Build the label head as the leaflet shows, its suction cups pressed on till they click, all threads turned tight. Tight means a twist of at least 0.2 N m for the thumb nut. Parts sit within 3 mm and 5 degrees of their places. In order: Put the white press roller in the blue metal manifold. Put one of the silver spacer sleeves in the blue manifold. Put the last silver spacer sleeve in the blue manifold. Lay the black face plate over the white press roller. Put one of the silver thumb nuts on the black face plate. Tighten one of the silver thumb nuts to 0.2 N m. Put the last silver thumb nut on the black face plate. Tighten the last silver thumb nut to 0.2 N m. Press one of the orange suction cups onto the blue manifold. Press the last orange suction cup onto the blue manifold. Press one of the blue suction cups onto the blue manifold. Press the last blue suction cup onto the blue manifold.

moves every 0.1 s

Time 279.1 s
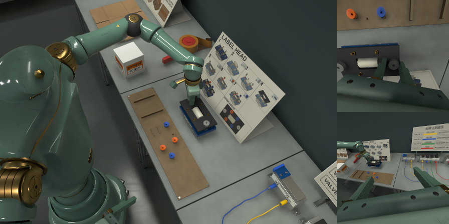C553 R492686307566541563570495429110e407713254 L526763457500600500486500599034e467688495

L500500500500496500500
L500500500500477500500
L499500500500456500500
L499499501499445500500
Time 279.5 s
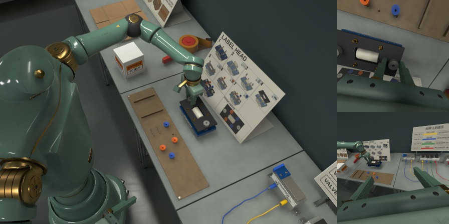C553 R492686307566541563570495429110e407713254 L526763457500600500447500585034e467688495

L499499500499442500500
L499500500500442500500
L500500500500442500500
L500500500499442500500
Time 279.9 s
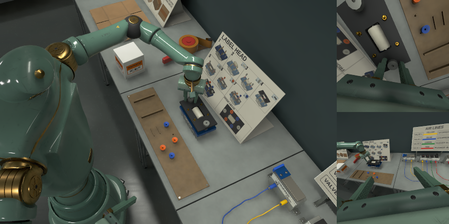C553 R492686307566541563570495429110e407713254 L526763457500600500401500517034e467691496

L500500501499442500500
L499499501499443500500
L499500500500443501500
L500499500500442500500
